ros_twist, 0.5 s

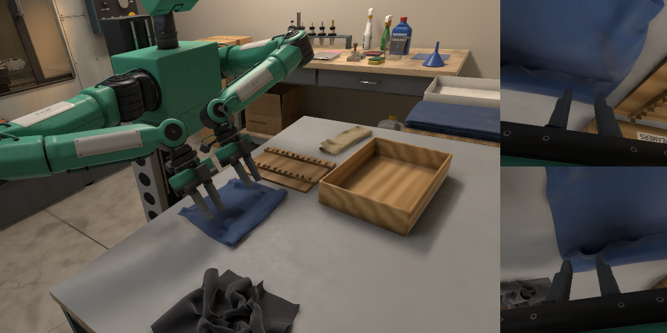R 446 -369 50, 52 -6 -85, 11 99 -1, 32. L 468 -209 52, 53 -6 -84, 11 99 -1, 31. Base. Camera 858 -877 514, -45 76 -48, 88 48 -6

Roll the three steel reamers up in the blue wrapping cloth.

right_twist: {linear: {x: -0.087, y: 0.010, z: 0.003}, angular: {x: 0.05, y: 0.53, z: -0.01}}
right_gripper: {position: 0.036}
left_twist: {linear: {x: -0.074, y: 0.027, z: 0.001}, angular: {x: 0.05, y: 0.53, z: -0.02}}
left_gripper: {position: 0.034}
cmd_vel: {linear: {x: 0.000, y: 0.000}, angular: {z: 0.000}}
